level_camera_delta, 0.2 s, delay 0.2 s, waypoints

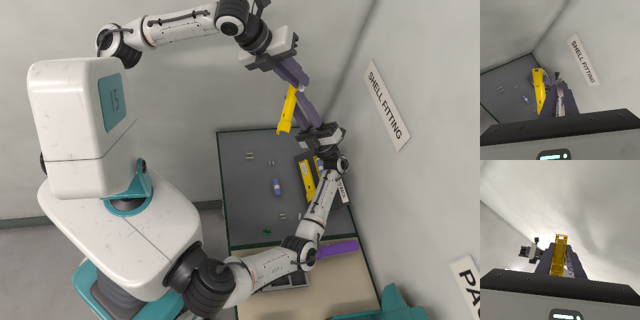R 190 664 634, -59 -66 45, -57 75 35, 29. L 182 568 596, 68 72 9, 71 -64 -29, 15. Base. Camera 1043, 5 85 53, 100 -5 0

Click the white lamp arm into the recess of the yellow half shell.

R551472465510480525492 L529525502502501498485 B500500500
